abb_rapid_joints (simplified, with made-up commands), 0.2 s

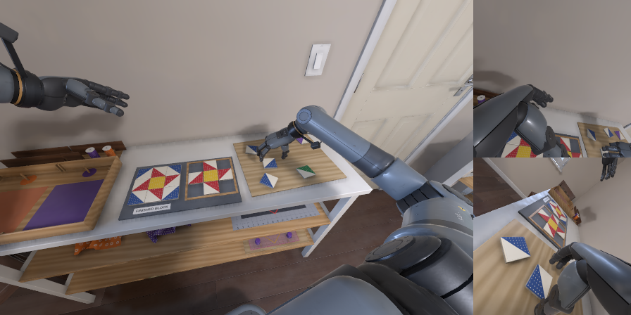R joints 11 68 -4 103 95 -71 -57, 548 -373 53, 18 -5 -98, 36 93 1, 77, tips 17 -1 124, 28 93 125, 6 93 125, -13 40 67. L joints 52 45 -9 90 -102 79 -122, 607 78 338, -7 -81 -58, -99 -3 17, 96, tips 17 13 122, 29 -106 124, 6 -107 125, -18 -107 121. Torso joints 589. Camera 126 -33 530, 68 -29 -68, -39 -92 0
T_ROB_R: MoveAbsJ [11.5,67.8,-4.1,103.1,94.6,-70.6,-56.9], v10, fine, tool0;
T_ROB_R: g_MoveTo 77.3;
T_ROB_R: Set_thumb [16.9,-0.8,124.0];
T_ROB_R: Set_index [27.8,92.7,125.1];
T_ROB_R: Set_middle [5.6,93.3,125.0];
T_ROB_R: Set_ring [-13.1,40.4,66.5];
T_ROB_L: MoveAbsJ [51.6,45.0,-8.7,90.2,-102.3,78.5,-122.0], v10, fine, tool0;
T_ROB_L: g_MoveTo 96.0;
T_ROB_L: Set_thumb [16.8,12.6,122.0];
T_ROB_L: Set_index [29.1,-105.9,123.5];
T_ROB_L: Set_middle [5.6,-106.9,124.6];
T_ROB_L: Set_ring [-18.0,-107.0,121.0];
Set_torso [589.2];

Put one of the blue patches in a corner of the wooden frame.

T_ROB_R: MoveAbsJ [16.3,66.2,-8.0,97.7,96.6,-75.5,-56.5], v150, fine, tool0;
T_ROB_R: g_MoveTo 71.9;
T_ROB_R: Set_thumb [16.8,1.0,124.0];
T_ROB_R: Set_index [27.8,89.3,125.1];
T_ROB_R: Set_middle [5.6,89.4,125.0];
T_ROB_R: Set_ring [-13.2,40.4,66.6];
T_ROB_L: MoveAbsJ [51.6,45.1,-8.7,90.3,-102.3,78.6,-121.9], v10, fine, tool0;
